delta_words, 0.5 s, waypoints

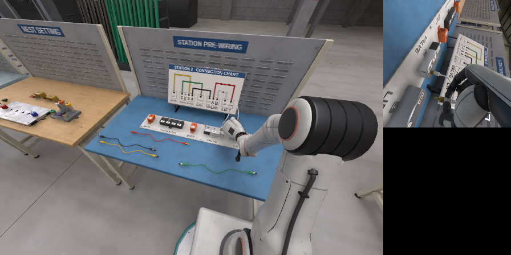R 295 653 630, 54 46 71, -78 -5 63, 0, tips 24 51 154, 27 80 156, 9 64 89, -15 61 80, -31 59 72. Base. Camera 779, 0 72 69, 100 0 0

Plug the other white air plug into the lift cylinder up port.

R right 16 down 25 away 31 tipright 1t505521490i503480488m500500500r500500500l501500500 B500500500
